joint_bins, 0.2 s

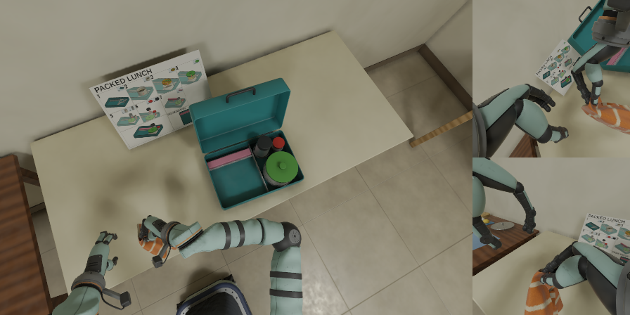R joints 79 53 -41 111 90 -75 99, 544 -24 1034, -9 63 -77, 99 14 0, 0, tips 12 31 105, 17 42 105, 2 39 106. L joints 93 43 -38 110 98 -124 100, 540 44 1092, 17 -4 -98, -95 26 -17, 43, tips 13 -11 104, 18 -67 106, 3 -66 105. Torso joints 173. Base. Camera 426 -231 1823, 27 -18 -95, -44 -90 5

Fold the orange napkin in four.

128 128 128 128 128 128 128 0 128 128 128 128 128 128 128 128 128 128 128 128 128 128 128 128 138 128 128 128 128 128 128 128 128 128 128 128 128 128
